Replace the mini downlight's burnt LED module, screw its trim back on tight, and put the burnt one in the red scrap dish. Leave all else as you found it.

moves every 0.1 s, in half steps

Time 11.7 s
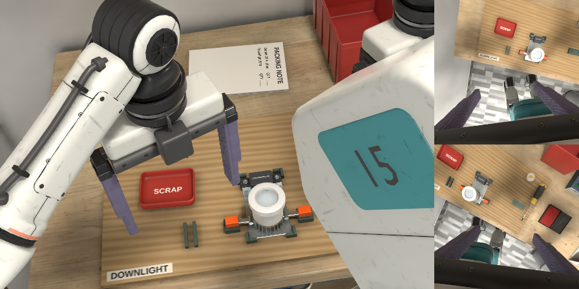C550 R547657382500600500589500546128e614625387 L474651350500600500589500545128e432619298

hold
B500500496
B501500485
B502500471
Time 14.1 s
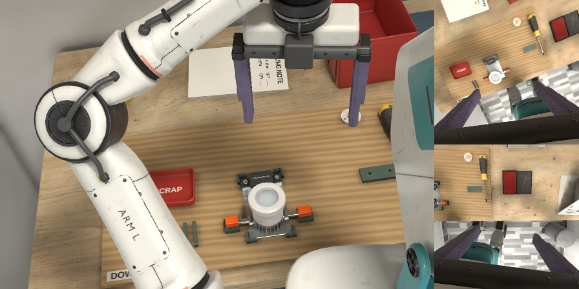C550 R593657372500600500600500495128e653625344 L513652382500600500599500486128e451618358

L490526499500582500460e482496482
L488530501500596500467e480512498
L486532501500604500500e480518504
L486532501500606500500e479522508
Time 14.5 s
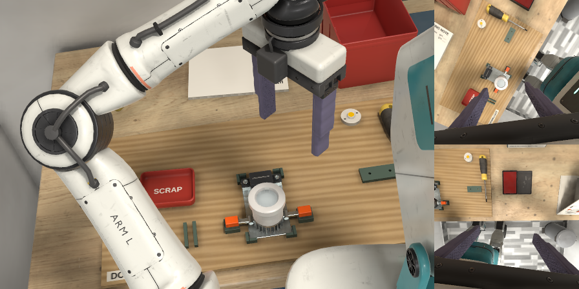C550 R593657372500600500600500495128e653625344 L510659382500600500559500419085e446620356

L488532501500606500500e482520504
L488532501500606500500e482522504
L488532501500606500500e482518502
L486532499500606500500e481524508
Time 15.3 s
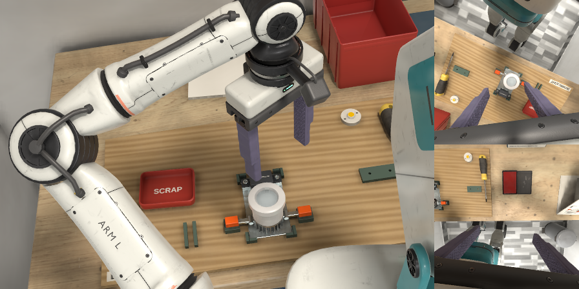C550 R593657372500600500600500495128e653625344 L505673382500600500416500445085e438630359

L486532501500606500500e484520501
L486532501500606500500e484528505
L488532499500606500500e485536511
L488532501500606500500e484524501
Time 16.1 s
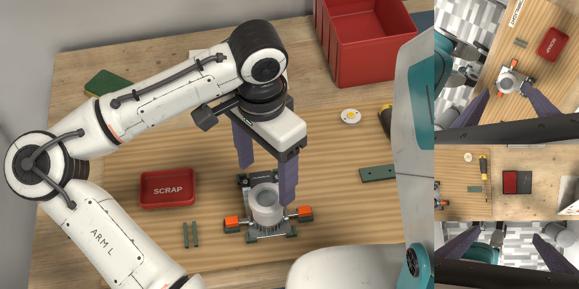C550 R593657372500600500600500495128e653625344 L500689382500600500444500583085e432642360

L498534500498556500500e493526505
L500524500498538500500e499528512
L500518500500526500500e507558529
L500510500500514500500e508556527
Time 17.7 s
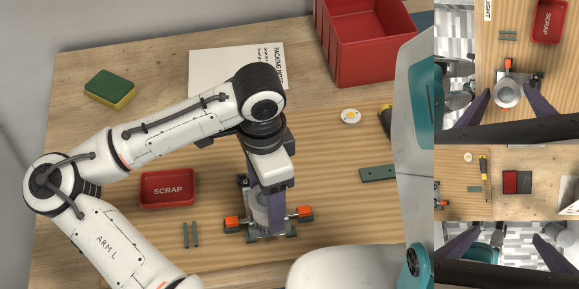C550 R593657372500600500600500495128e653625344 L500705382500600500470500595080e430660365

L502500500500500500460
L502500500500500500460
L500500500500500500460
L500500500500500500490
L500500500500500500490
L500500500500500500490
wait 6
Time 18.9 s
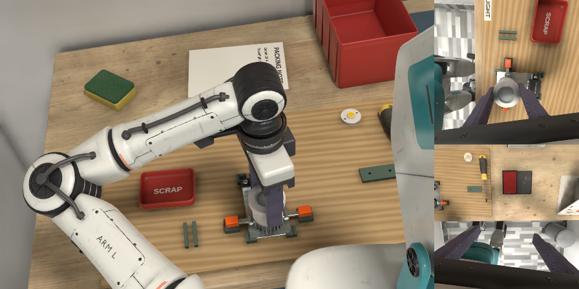C550 R593657372500600500600500495128e653625344 L500705382500600500470500595058e430660365

L500500500500456500500
L500500500500410500500
L500500500500392500500
L500500502500392500500
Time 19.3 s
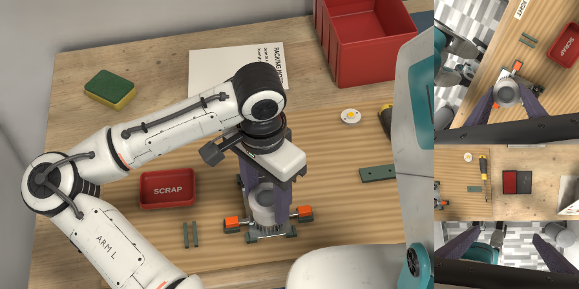C550 R593657372500600500600500495128e653625344 L500705382500600500426500567058e430659364

L500500502500392500500e499484494
L500500500500394500500
L500500500500394502500
L498500500500394502500
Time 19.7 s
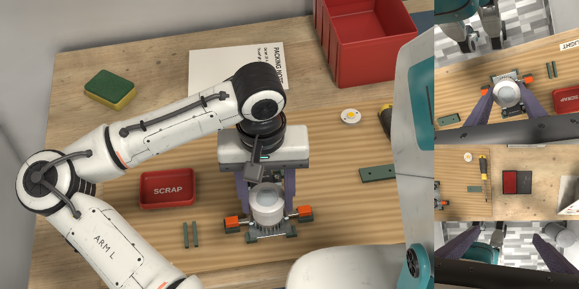C550 R593657372500600500600500495128e653625344 L500705382500600500400500492058e430656363

L498500500500394500500e497484492
L498500500500392502500
L500500500500392502500
L500500500500394502500e500484496
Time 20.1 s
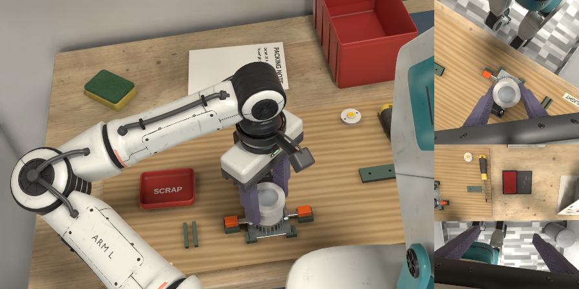C550 R593657372500600500600500495128e653625344 L500705382500600500437500422058e429654362

L500500500500394502500
L498500500500394502500
L498500500500394500500e501484494
L500500500498394500500
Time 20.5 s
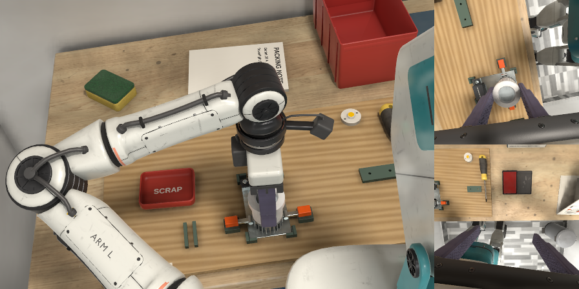C550 R593657372500600500600500495128e653625344 L500705382500600501512501401058e429650360

L500500500498392500500
L500500500498392500500
L500500500498394500500e501482492
L500500498500394500500
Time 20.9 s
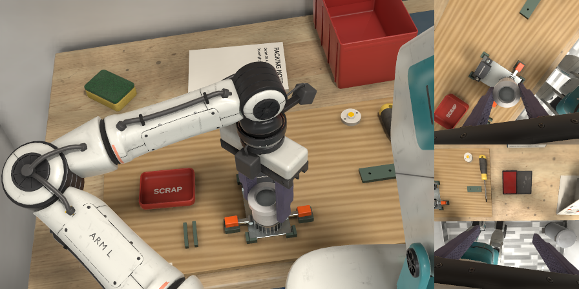C550 R593657372500600500600500495128e653625344 L500705382500600500581500441058e429647359

L500500498500394500500
L500500500500394500500
L500500500500394500500e501484494
L500500500500394500500
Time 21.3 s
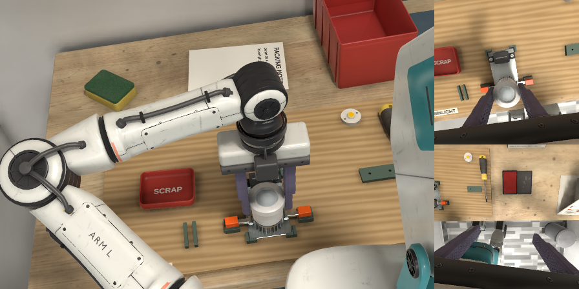C550 R593657372500600500600500495128e653625344 L500705382500600500599500517058e429644358

L500500500500394500500
L500500500500392500500e501484492
L500500500500392500500
L500500500500394500500
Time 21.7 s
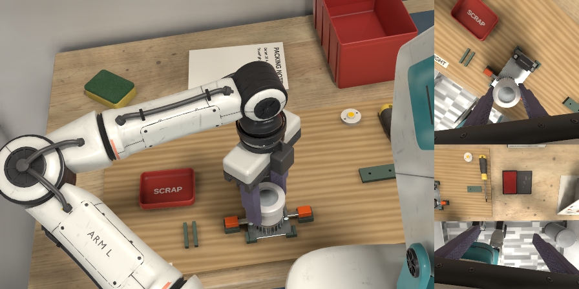C550 R593657372500600500600500495128e653625344 L500705382500600500555500583058e429641357

L500500500500394500500e503480490
L500500500500398500500
L502500500500424500500e505480490
L502502500500452500500e516440473
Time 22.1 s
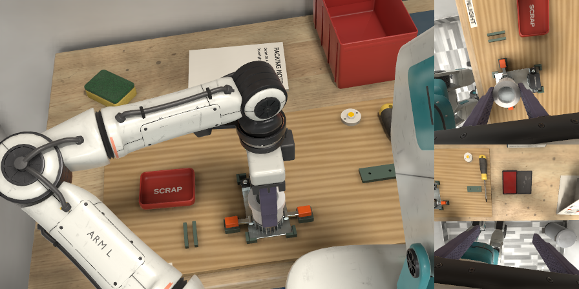C550 R593657372500600500600500495128e653625344 L500705382500600500492500600058e430637354

L502502498500464500500e537394447
L502502500500466502500e556382439
L500502500500466502500e566396442
L500502500500466500500e567416448
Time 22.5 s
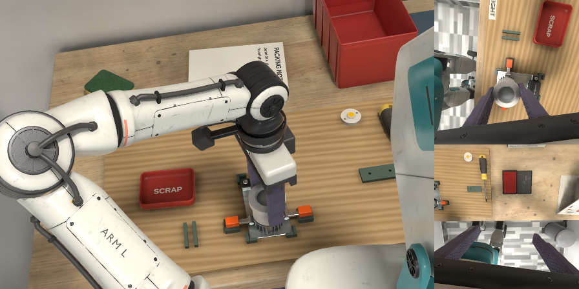C550 R593657372500600500600500495128e653625344 L500705382500600500461500592058e440614342

L500500502500478500500e549448466
L500500502500492502500
hold
hold
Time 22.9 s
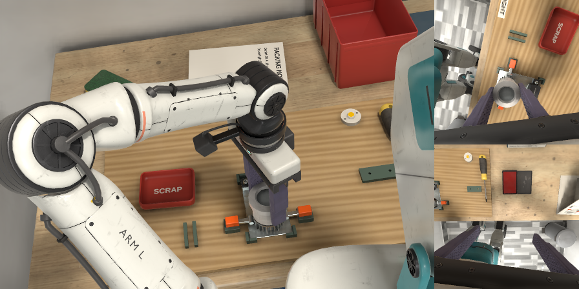C550 R593657372500600500600500495128e653625344 L500705382500600500452500588058e446608338

L500500500500500500515
L500500500500500500514
hold
hold
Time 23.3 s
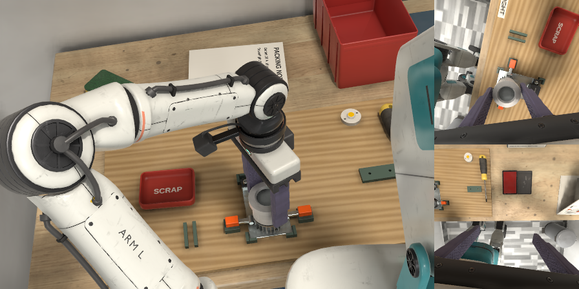C550 R593657372500600500600500495128e653625344 L500705382500600500452500588072e446608338

hold
hold
L498500500500504500500
L500502498500538500500e468532523
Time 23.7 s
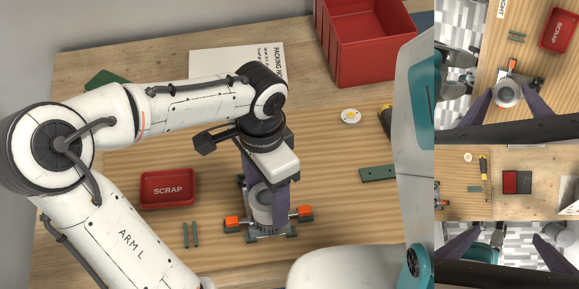C550 R593657372500600500600500495128e653625344 L500705382500600500456500590072e446608338

L500502498500580500500e437574549
L498502502500600500500e435590554
L498500502500604500500
L500500500500604500500
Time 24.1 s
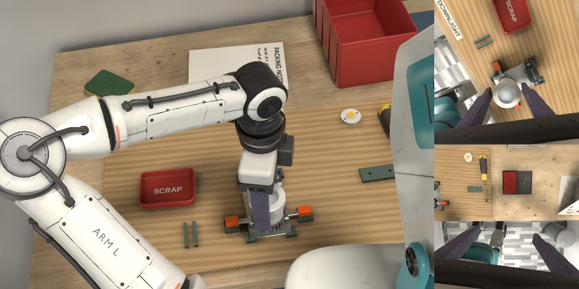C550 R593657372500600500600500495128e653625344 L500705382500600500530500596072e434623348

L502500500500606500500
L500500500500606500500
L500500500500606500500e493522511
L500500500500606500500
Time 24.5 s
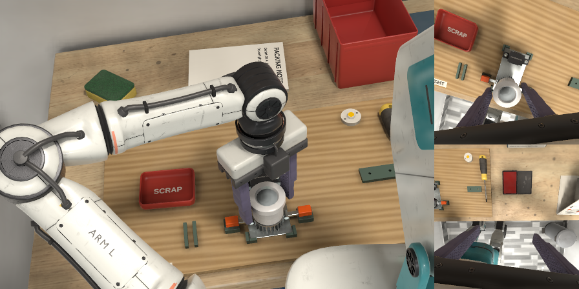C550 R593657372500600500600500495128e653625344 L500705382500600500590500545072e432629351

L500500500498606500500
L500500500498606500500e497516510
L500502500500606500500
L500500500502606500500
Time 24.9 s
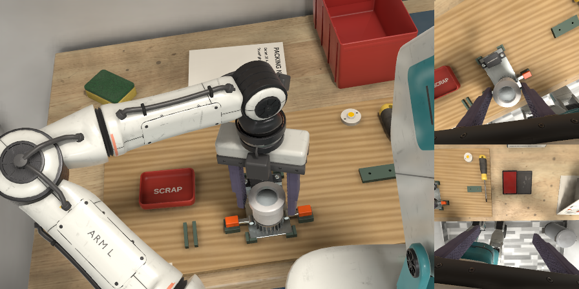C550 R593657372500600500600500495128e653625344 L500705382500600500594500466072e430634353

L500500500500606500500e497516510
L500500500500606500500
L500500500500608500500
L500502500500608500500e499516508
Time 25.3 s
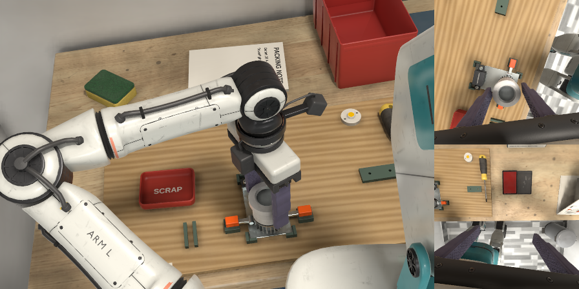C550 R593657372500600500600500495128e653625344 L500705382500600500540500408072e429638355

L500500500500606500500
L500500500500606500500
L500500500500606500500e499514508
L500500500500606500500
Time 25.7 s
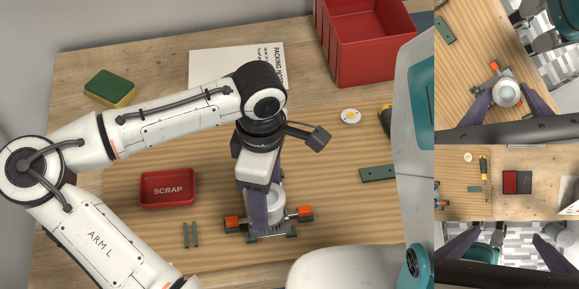C550 R593657372500600500600500495128e653625344 L500705382500600500461500408072e429642357

L500500500500606500500e500504502
L500500500500606500500
L500500500500606500500e498508504
L500502500500606498500
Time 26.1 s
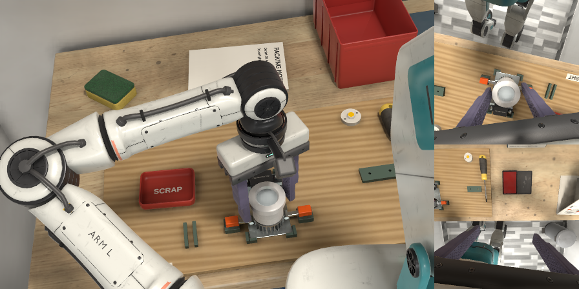C550 R593657372500600500600500495128e653625344 L500705382500600500407500464072e429643358

L500500500500606498500
L500500500500606500500e499512506
L500500500500606500500
L500500500500606500500
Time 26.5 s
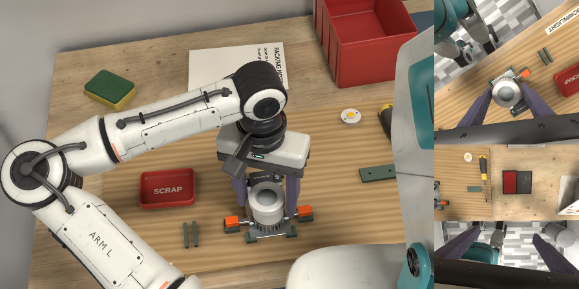C550 R593657372500600500600500495128e653625344 L500705382500600500410500543072e429647359

L500500500500604500500e500512504
L500500500500580500500
L500500500500546500500
L500500500500528500500
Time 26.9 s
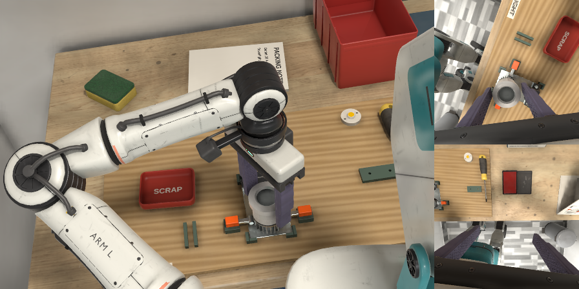C550 R593657372500600500600500495128e653625344 L500705382500600500442500582072e429649360

L500500500500524500500
L500500500500524500500
L500500500500524500500
L500500500500524500500
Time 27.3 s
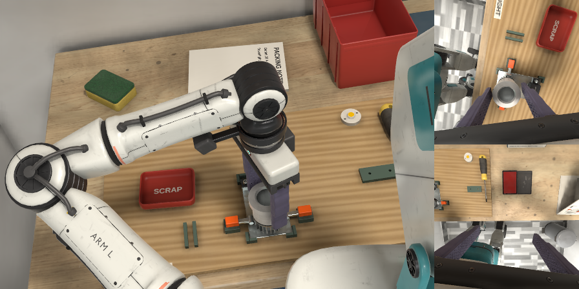C550 R593657372500600500600500495128e653625344 L500705382500600500459500591072e429650361

L502500498500526500500e506544521
L500500500500522500500e511574531
hold
hold
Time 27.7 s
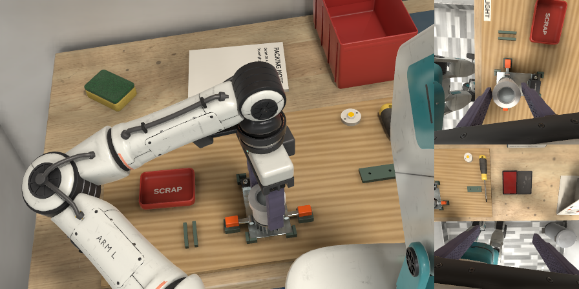C550 R593657372500600500600500495128e653625344 L500705382500600500470500595072e430660365

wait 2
L500500500500500500460
L500500500500500500460
L500500500500500500460
hold
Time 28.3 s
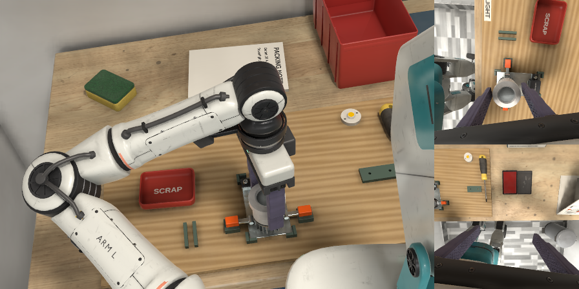C550 R593657372500600500600500495128e653625344 L500705382500600500470500595062e430660365

hold
L500500500500500500490
L500500500500484500490
L500500500500442500490
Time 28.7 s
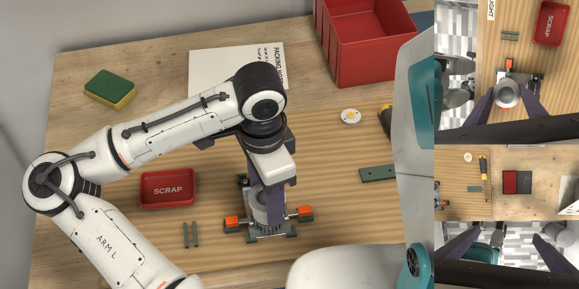C550 R593657372500600500600500495128e653625344 L500705382500600500460500592059e430659365

L500500500500408500500
L500500500500394500500
L500500500500392500500
L500500500500394500500
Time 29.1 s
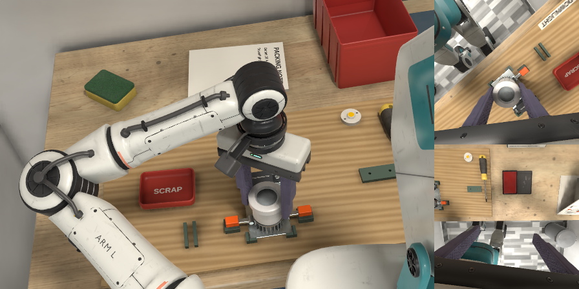C550 R593657372500600500600500495128e653625344 L500705382500600500407500536059e430658364

L500500500500394500500e499484494
L500500502500394500500
L500500502500394500500
L500500502500394500500e499484494
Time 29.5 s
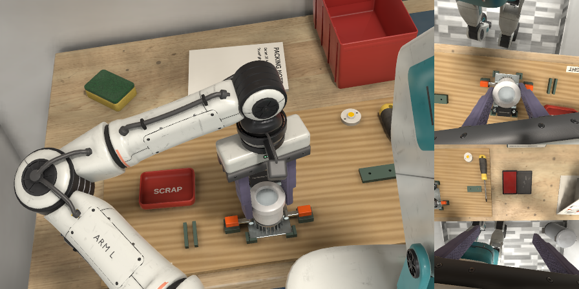C550 R593657372500600500600500495128e653625344 L500705382500600500409500458059e430655363

L498500502500392500500
L498500500500392500500
L498500502500394502500
L498500500500394502500e501482494
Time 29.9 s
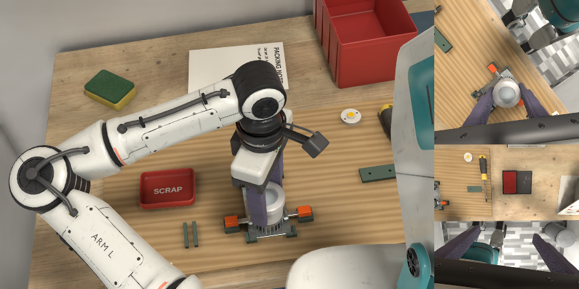C550 R593657372500600500600500495128e653625344 L500704382500600500468500405059e429653362

L498500500500394502500
L498500500500394502500
L498500500500394502500
L498500500500394500500e499482492
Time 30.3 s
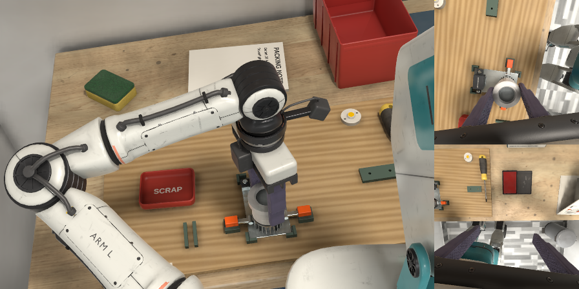C550 R593657372500600500600500495128e653625344 L500704382500600500547500412059e429650360

L498500498500392500500
L498500498500392502500
L498500498498394502500
L498500498498394500500e501484492
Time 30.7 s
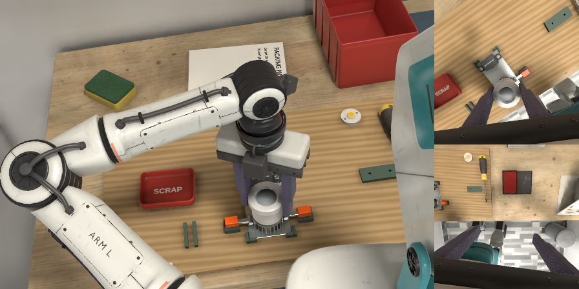C550 R593657372500600500600500495128e653625344 L500704382500600500596500473059e429646359

L500500498500394500500
L500500498500394502500
L500500500500394502500e503482494
L500500500500394500500
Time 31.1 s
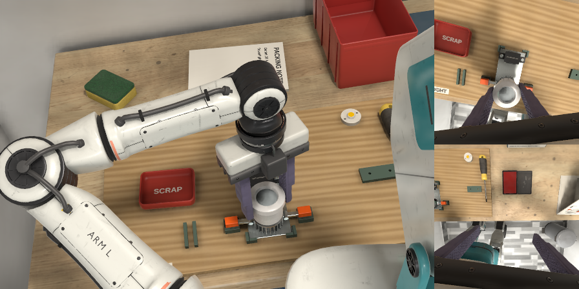C550 R593657372500600500600500495128e653625344 L500704382500600500586500551059e429643357

L500500500500394500500
L500500500500394500500e503480492
L502500500500392500500
L502500500500392500500
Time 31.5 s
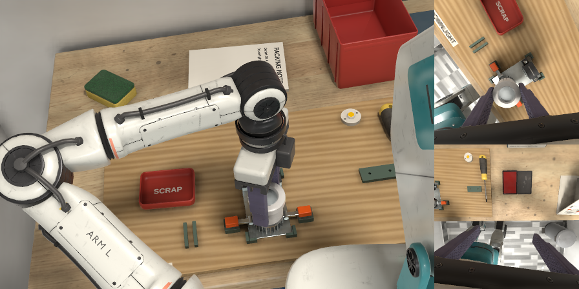C550 R593657372500600500600500495128e653625344 L500704382500600500522500598059e429639356

L502500500500406500500
L502502500500434500500e507470487
L502502498498458500500e523426464
L502502498498466500500e543390444
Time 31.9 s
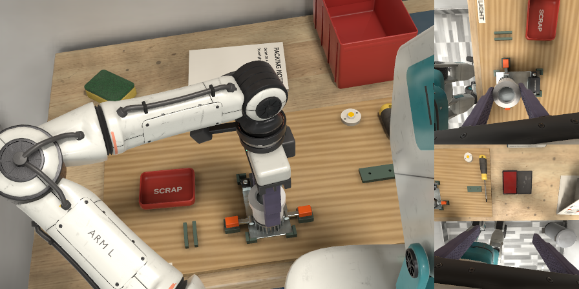C550 R593657372500600500600500495128e653625344 L500704382500600500476500597059e431630351

L502502500498466500500e558386437
L502502500498464500500e567402444
L500500500498468500500e564424454
L500500502500482500500
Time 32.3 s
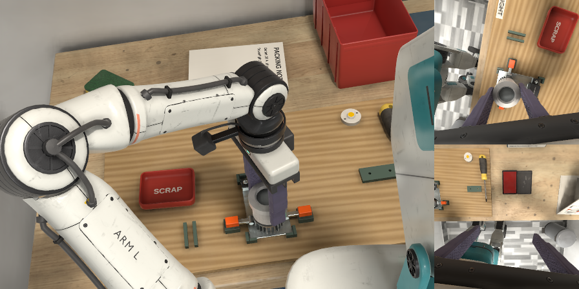C550 R593657372500600500600500495128e653625344 L500704382500600500453500588059e444609339

L500500502500494500500
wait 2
L500500500500500500514
L500500500500500500513
hold
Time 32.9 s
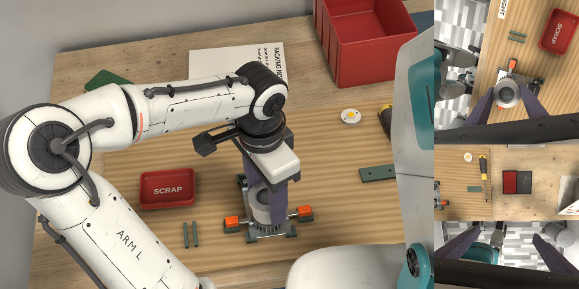C550 R593657372500600500600500495128e653625344 L500704382500600500452500588059e445608338

hold
hold
hold
L500500500498510500500
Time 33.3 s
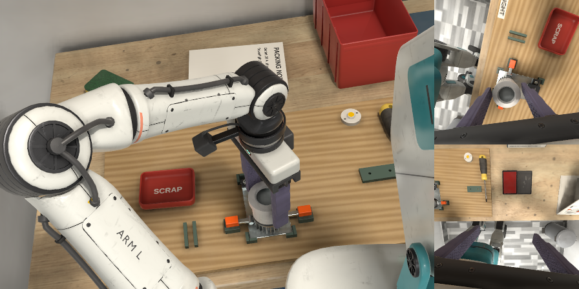C550 R593657372500600500600500495128e653625344 L500704382500600500452500588072e445608338

L502502498498550500500e463542531
L502502500500588500500e435584554
L498502502500604500500e441586551
L498500502500606500500
